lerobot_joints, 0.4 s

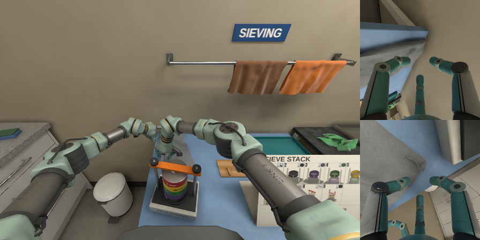R joints 83 -5 -108 50 -98 75 99, 571 95 867, -2 19 -98, -39 90 19, 47, tips 0 -31 146, 28 16 146, -27 16 146. L joints 70 26 -84 58 -119 38 69, 762 148 898, 63 -34 -70, 64 73 22, 47, tips 0 31 147, 27 -16 147, -27 -16 146. Torso joints 417. Base. Head 0 36. Camera 116 2 1467, 81 0 -59, 0 -100 0
{"right_j1.pos": 82.5, "right_j2.pos": -5.3, "right_j3.pos": -107.9, "right_j4.pos": 50.3, "right_j5.pos": -97.8, "right_j6.pos": 74.9, "right_j7.pos": 99.1, "right_grip.pos": 33, "right_thumb_x.pos": 0.0, "right_thumb_y.pos": -31.5, "right_thumb_z.pos": 146.4, "right_index_x.pos": 27.6, "right_index_y.pos": 15.6, "right_index_z.pos": 146.4, "right_middle_x.pos": -27.2, "right_middle_y.pos": 15.5, "right_middle_z.pos": 146.4, "left_j1.pos": 70.3, "left_j2.pos": 25.7, "left_j3.pos": -83.7, "left_j4.pos": 57.8, "left_j5.pos": -119.1, "left_j6.pos": 38.0, "left_j7.pos": 69.5, "left_grip.pos": 33, "left_thumb_x.pos": 0.0, "left_thumb_y.pos": 31.3, "left_thumb_z.pos": 146.6, "left_index_x.pos": 27.1, "left_index_y.pos": -16.1, "left_index_z.pos": 146.6, "left_middle_x.pos": -27.1, "left_middle_y.pos": -15.6, "left_middle_z.pos": 146.4, "t1.pos": 416.7, "forward.pos": 0.0, "left.pos": 0.0, "turn_left.pos": 0.0, "pan.pos": 0.1, "tilt.pos": 35.9}

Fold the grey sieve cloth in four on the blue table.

{"right_j1.pos": 86.0, "right_j2.pos": 0.0, "right_j3.pos": -109.1, "right_j4.pos": 57.2, "right_j5.pos": -97.8, "right_j6.pos": 75.9, "right_j7.pos": 84.5, "right_grip.pos": 33, "right_thumb_x.pos": 0.0, "right_thumb_y.pos": -30.8, "right_thumb_z.pos": 146.3, "right_index_x.pos": 27.8, "right_index_y.pos": 15.5, "right_index_z.pos": 146.3, "right_middle_x.pos": -27.3, "right_middle_y.pos": 15.5, "right_middle_z.pos": 146.4, "left_j1.pos": 75.9, "left_j2.pos": 28.1, "left_j3.pos": -89.2, "left_j4.pos": 65.5, "left_j5.pos": -117.2, "left_j6.pos": 50.1, "left_j7.pos": 63.3, "left_grip.pos": 33, "left_thumb_x.pos": 0.0, "left_thumb_y.pos": 31.4, "left_thumb_z.pos": 146.6, "left_index_x.pos": 27.0, "left_index_y.pos": -16.3, "left_index_z.pos": 146.5, "left_middle_x.pos": -26.9, "left_middle_y.pos": -15.6, "left_middle_z.pos": 146.3, "t1.pos": 416.7, "forward.pos": 0.0, "left.pos": 0.1, "turn_left.pos": 0.0, "pan.pos": 0.1, "tilt.pos": 35.8}
